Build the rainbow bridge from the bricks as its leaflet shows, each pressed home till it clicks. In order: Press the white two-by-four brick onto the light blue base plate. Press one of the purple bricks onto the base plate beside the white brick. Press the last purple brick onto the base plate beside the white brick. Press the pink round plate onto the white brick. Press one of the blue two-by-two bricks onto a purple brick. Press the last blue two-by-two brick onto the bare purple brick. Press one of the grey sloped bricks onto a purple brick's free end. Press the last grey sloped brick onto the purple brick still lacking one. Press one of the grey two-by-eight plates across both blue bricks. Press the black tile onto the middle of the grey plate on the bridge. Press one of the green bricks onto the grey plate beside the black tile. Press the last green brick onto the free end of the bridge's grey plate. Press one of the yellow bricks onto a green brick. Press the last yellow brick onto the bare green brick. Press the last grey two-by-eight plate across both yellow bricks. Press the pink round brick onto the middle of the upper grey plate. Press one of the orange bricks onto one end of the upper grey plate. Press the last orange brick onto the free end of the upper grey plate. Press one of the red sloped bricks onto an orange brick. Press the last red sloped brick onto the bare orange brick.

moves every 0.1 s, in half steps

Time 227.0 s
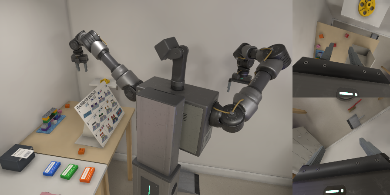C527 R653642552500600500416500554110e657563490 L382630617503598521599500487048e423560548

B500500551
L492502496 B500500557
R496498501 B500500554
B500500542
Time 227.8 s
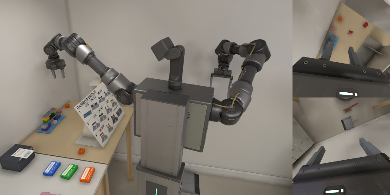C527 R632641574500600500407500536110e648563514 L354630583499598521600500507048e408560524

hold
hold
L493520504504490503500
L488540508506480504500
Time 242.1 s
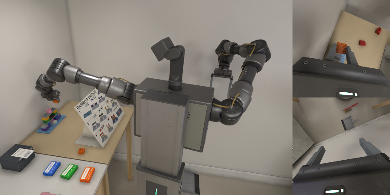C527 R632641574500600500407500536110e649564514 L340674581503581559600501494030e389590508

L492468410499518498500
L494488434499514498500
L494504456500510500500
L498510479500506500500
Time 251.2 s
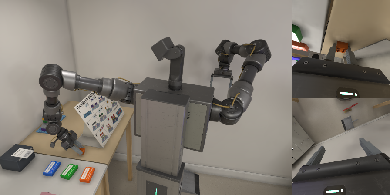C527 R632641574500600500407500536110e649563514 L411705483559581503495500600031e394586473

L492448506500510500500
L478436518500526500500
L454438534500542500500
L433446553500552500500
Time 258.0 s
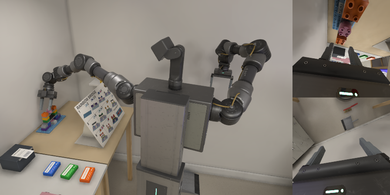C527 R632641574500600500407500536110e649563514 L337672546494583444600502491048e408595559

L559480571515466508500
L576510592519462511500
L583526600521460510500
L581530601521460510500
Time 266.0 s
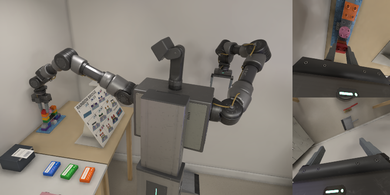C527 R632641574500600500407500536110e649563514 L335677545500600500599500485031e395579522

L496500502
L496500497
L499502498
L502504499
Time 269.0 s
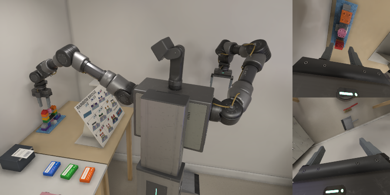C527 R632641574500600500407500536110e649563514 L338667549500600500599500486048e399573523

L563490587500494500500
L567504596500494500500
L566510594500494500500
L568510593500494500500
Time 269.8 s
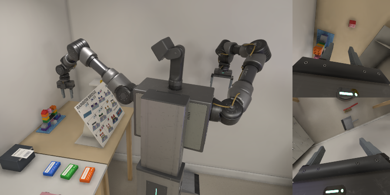C527 R632641574500600500407500536110e649563514 L364670585500600500600500494048e408570541

L554562574500494500500
L542582558502494499500
L527594538502494499500
L513590522502494499500
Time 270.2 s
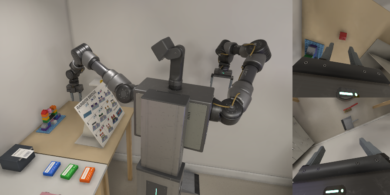C527 R632641574500600500407500536110e649563514 L373685597500600500600500499048e408580551

L504574509
L504556503500498500500
L502534499501498502500
L502516499
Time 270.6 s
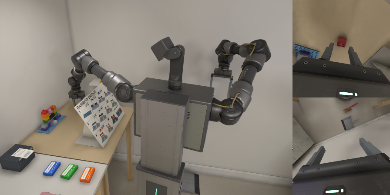C527 R632641574500600500407500536110e649563514 L373697599500600500600500501048e406589554

L500504500
hold
hold
L501508497
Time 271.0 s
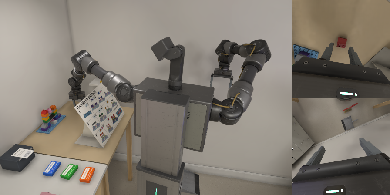C527 R632641574500600500407500536110e649563514 L373698599500600500600500501048e406589554

L503518496
L503528496
L500530500
L498528501
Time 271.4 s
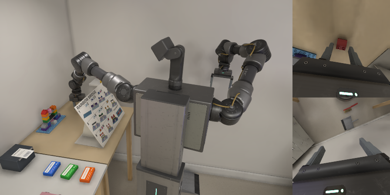C527 R632641574500600500407500536110e649563514 L373703598500600500600500501048e405593555

L500524500
L502520499
L500514500
L500508500
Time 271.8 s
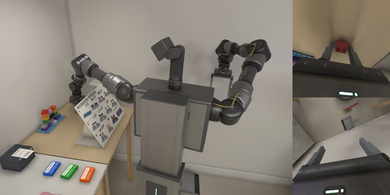C527 R632641574500600500407500536110e649563514 L373707598500600500600500501048e405596555

hold
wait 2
L500498500500500500460
L500498500500500500460
L500500500500500500460
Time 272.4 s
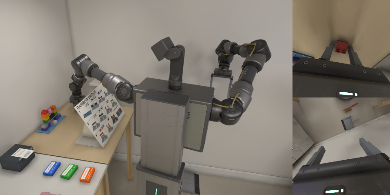C527 R632641574500600500407500536110e649563514 L373707598500600500600500501042e404596555

L500500500500500500460
L500500500500500500469
hold
L500496500
L499478498
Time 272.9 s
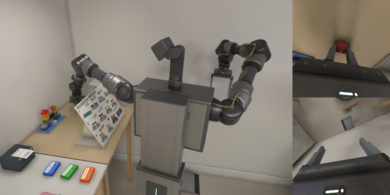C527 R632641574500600500407500536110e649563514 L373707598500600500600500501031e405596555

L502452499
L502424499502502499500
L501404497499504498500
L495386494500508500500
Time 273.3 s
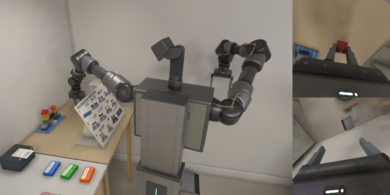C527 R632641574500600500407500536110e649563514 L373694598500600501600500500031e406586552

L485378487500508500500
L464386468500508500500
L444404450497508499500
L424434431497508499500
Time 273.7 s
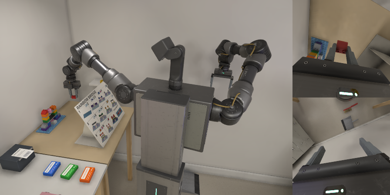C527 R632641574500600500407500536110e649563514 L367671593500600501600500494031e409573546

L410464422500508500500
L403488416500508500500
L402504414500508500500
L416516423498508501500
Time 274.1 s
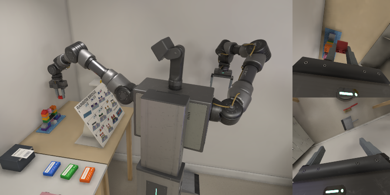C527 R632641574500600500407500536110e649563514 L349667577501600501599499489031e404574538

L429524437499508503500
L453530459
L472534476500504500500
L488524490
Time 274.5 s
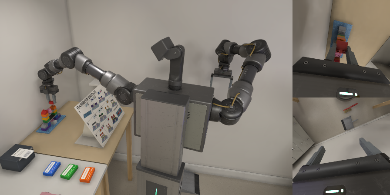C527 R632641574500600500407500536110e649563514 L339673567500600500599500485031e399581535

hold
hold
hold
hold
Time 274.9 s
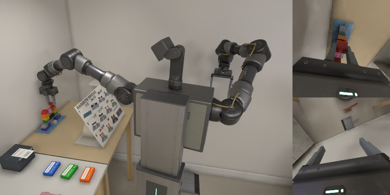C527 R632641574500600500407500536110e649563514 L338674567501600500599500484031e398583535

L502506499
L499514498
L499516498
L498512501
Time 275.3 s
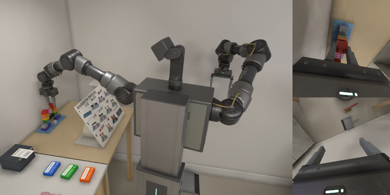C527 R632641574500600500407500536110e649563514 L338676567501600500599499484031e398584535

L499504498
L501502497
hold
L504500500
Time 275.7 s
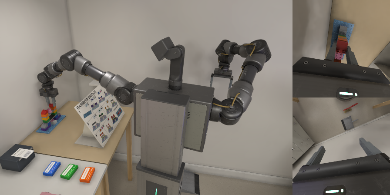C527 R632641574500600500407500536110e649563514 L338677567500600500599500484031e397584535

L503500501
L500500504
L496500502
hold
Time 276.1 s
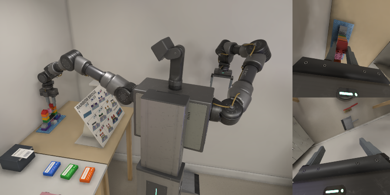C527 R632641574500600500407500536110e649563514 L338677567501600500599499484031e397584536

L499502498
L501504497
L501510497
L502516499
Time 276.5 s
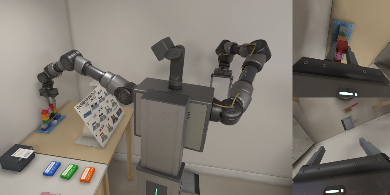C527 R632641574500600500407500536110e649563514 L338677567500600501599500484031e397584535

L502522499
L502526499497500499500
L502524499
hold
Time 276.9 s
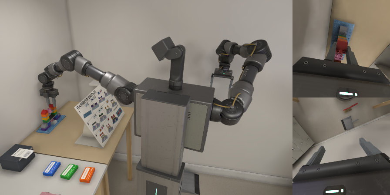C527 R632641573500600500407500536110e649563514 L338678567499600500599501484031e397585536

L501514497499500498500
L501508497
L501504497
L502502499
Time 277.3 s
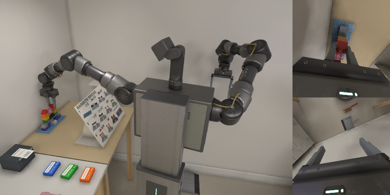C527 R632641574500600500407500536110e649564514 L338678567500600500599501484031e397584535

hold
hold
L502502499499500498529
hold
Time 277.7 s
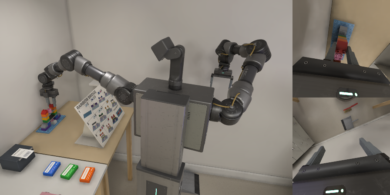C527 R632641574500600500407500536110e649563514 L338678567500600500599500484040e397584535

hold
hold
hold
hold
L500488500
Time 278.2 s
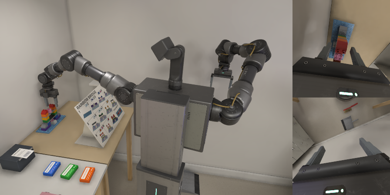C527 R632641574500600500407500536110e649563514 L338678567500600500599500484060e397585536

L499470498
L505446496
L514428493
L535418485
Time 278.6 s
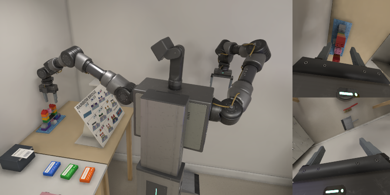C527 R632641574500600500407500536110e649563514 L340667566500600500599500484060e400578534

L556416473
L572422465
L581426460e551406441
L579434461e551418441
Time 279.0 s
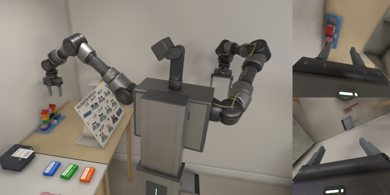C527 R632641574500600500407500536110e649563514 L354652559500600500599500484060e409560526

L572444465e549432449
L558456474e542448464
L544466481e534462474
L528480489
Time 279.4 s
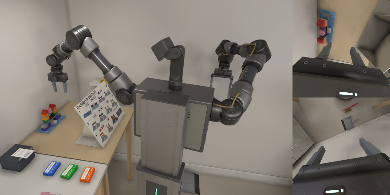C527 R632641574500600500407500536110e649563514 L364644554500600500599500484060e417549518

L513492494
hold
L498500501
hold
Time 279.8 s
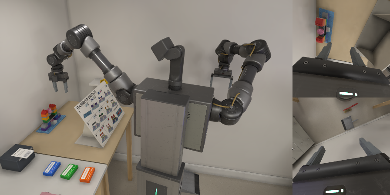C527 R632641574500600500407500536110e649564514 L365643554500600500599500484060e418547517

hold
hold
hold
hold
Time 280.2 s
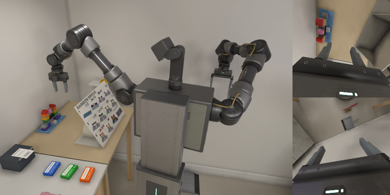C527 R632641574500600500407500536110e649564514 L365643554500600500599500484060e418547517

hold
hold
hold
hold
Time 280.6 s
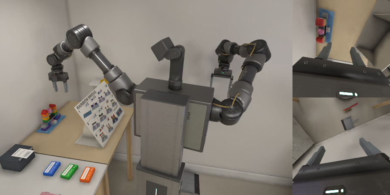C527 R632641574500600500407500536110e649564514 L365643554500600500599500484060e418547517

done
